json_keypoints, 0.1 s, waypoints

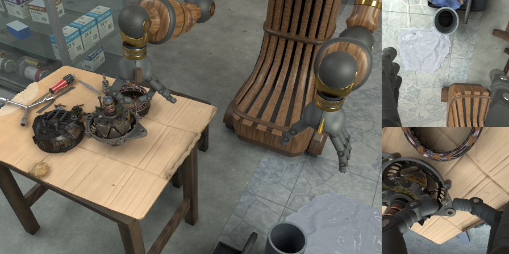R 654 -238 605, 10 -6 -99, -72 69 -12, 17, tips 0 -18 129, 23 98 133, 0 16 130, -23 101 130. L 579 237 577, 0 0 -100, 0 -100 0, 126, tips 0 76 145, 23 -74 147, 0 -74 147, -23 -74 147. Camera 1271 288 1242, -64 -37 -68, -48 88 -2
{"right": {"points": [641.9, -230.6, 723.7, 667.3, -250.8, 606.7, 641.0, -225.7, 602.4], "thumb": [0.0, -18.2, 129.2], "index": [23.0, 97.9, 133.3], "middle": [0.0, 16.1, 130.5], "ring": [-23.0, 101.5, 130.3]}, "left": {"points": [579.3, 236.8, 697.3, 579.2, 163.8, 577.3, 579.2, 309.9, 577.3], "thumb": [0.0, 75.8, 144.9], "index": [23.0, -74.1, 146.5], "middle": [0.0, -74.1, 146.5], "ring": [-23.0, -74.1, 146.5]}}

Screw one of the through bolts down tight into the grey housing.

{"right": {"points": [642.3, -230.3, 723.9, 672.5, -242.8, 606.9, 636.8, -234.4, 602.7], "thumb": [0.0, -17.7, 129.2], "index": [23.0, 101.8, 129.6], "middle": [0.0, 16.3, 130.4], "ring": [-23.0, 102.6, 129.1]}, "left": {"points": [579.3, 236.9, 697.2, 579.3, 163.9, 577.2, 579.3, 310.0, 577.3]}}
